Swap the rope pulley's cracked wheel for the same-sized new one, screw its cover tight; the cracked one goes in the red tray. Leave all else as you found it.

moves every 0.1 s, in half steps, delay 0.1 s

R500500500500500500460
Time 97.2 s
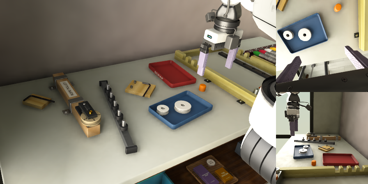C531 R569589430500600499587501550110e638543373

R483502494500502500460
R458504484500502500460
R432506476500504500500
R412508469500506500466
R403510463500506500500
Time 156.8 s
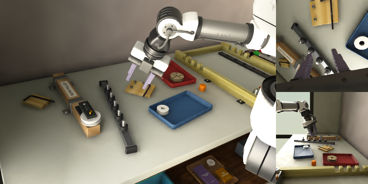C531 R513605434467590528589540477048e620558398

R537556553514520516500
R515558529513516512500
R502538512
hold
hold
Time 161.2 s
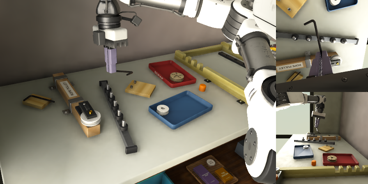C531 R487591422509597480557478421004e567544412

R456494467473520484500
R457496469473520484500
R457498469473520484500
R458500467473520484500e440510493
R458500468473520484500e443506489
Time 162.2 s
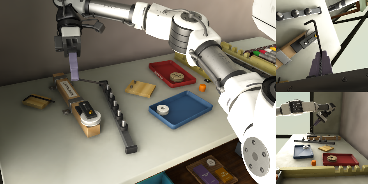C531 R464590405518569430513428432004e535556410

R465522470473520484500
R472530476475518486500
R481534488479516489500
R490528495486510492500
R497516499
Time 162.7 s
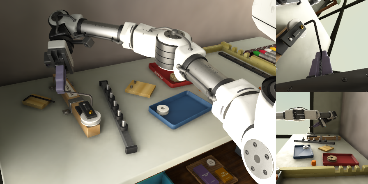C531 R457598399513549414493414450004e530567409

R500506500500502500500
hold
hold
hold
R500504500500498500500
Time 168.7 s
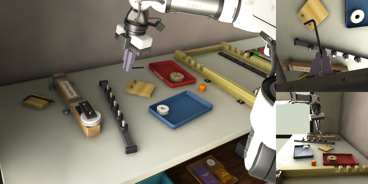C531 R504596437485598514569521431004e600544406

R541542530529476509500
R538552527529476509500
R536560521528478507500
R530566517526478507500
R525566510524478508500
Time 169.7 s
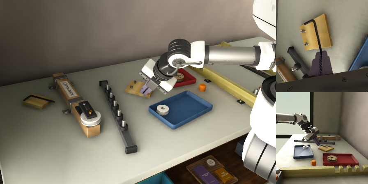C531 R516622444464583542581550471004e624563396

R500518500500500500510
R501512502500500500509
hold
hold
hold
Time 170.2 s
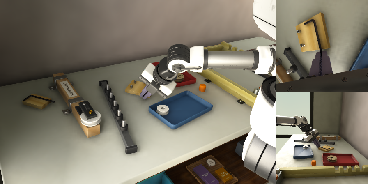C531 R516625444464583542582550471012e624565396

hold
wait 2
R506488493
R510472488500500500538
R510446488
R507426491
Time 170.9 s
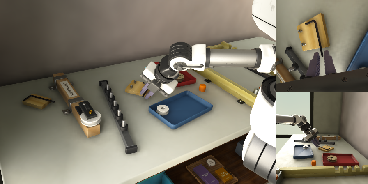C531 R518620443464583542581550471013e626561394

R506418493
R503422497
R500452500
hold
R500500500
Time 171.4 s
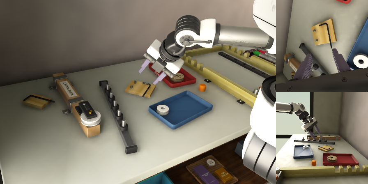C531 R519603442464583542582550471051e626552391

hold
R500500500
hold
hold
hold
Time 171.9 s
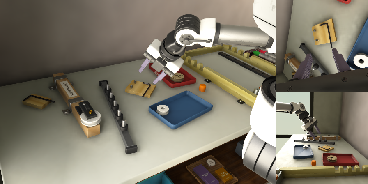C531 R519603442464583542582550471051e626552391

hold
hold
hold
hold
hold
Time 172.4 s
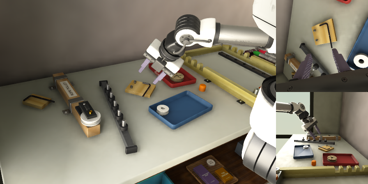C531 R519603442464583542581550471051e626552391

done
